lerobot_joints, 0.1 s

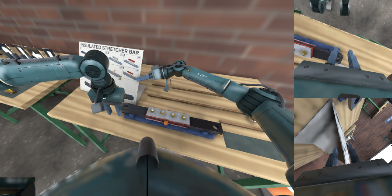R joints 72 28 -76 77 -50 42 -31, 561 39 138, 10 93 -36, -81 29 51, 34. L joints 94 44 -89 125 95 -92 -107, 352 136 120, 0 0 -100, 14 99 0, 32. Torso joints 375. Base. Head 0 46. Camera 110 0 454, 70 0 -72, 0 -100 0
{"right_j1.pos": 71.6, "right_j2.pos": 28.2, "right_j3.pos": -76.4, "right_j4.pos": 76.8, "right_j5.pos": -50.0, "right_j6.pos": 42.3, "right_j7.pos": -30.7, "right_grip.pos": 31, "left_j1.pos": 94.2, "left_j2.pos": 43.8, "left_j3.pos": -88.7, "left_j4.pos": 125.1, "left_j5.pos": 94.7, "left_j6.pos": -91.8, "left_j7.pos": -106.8, "left_grip.pos": 29, "t1.pos": 374.6, "forward.pos": 0.0, "left.pos": 0.0, "turn_left.pos": 0.0, "pan.pos": 0.1, "tilt.pos": 45.9}

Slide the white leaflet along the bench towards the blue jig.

{"right_j1.pos": 71.8, "right_j2.pos": 32.3, "right_j3.pos": -75.2, "right_j4.pos": 79.3, "right_j5.pos": -49.0, "right_j6.pos": 44.4, "right_j7.pos": -30.9, "right_grip.pos": 31, "left_j1.pos": 94.2, "left_j2.pos": 43.8, "left_j3.pos": -88.7, "left_j4.pos": 125.1, "left_j5.pos": 94.7, "left_j6.pos": -91.8, "left_j7.pos": -106.8, "left_grip.pos": 29, "t1.pos": 374.6, "forward.pos": 0.0, "left.pos": 0.0, "turn_left.pos": 0.0, "pan.pos": 0.2, "tilt.pos": 45.9}
